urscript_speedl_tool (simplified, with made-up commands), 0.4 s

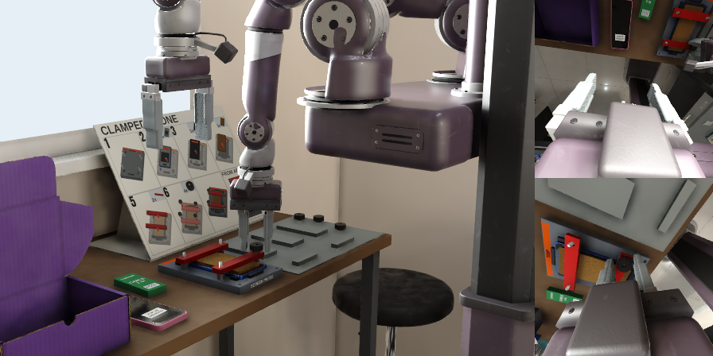R -20 444 1415, 0 100 0, 100 0 -7, 35. L -135 194 1174, 0 100 0, 64 0 77, 94. Base. Camera 497, 0 22 98, 100 0 0

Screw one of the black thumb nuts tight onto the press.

right: speedl(in_tool([0.000, 0.000, 0.001, 0.00, 0.00, -2.22]), a=5)
right: rq_move(160)
left: speedl(in_tool([0.000, 0.000, 0.000, 0.00, 0.00, 0.00]), a=5)
left: rq_move(0)
set_base([0.000, 0.000, 0.000])
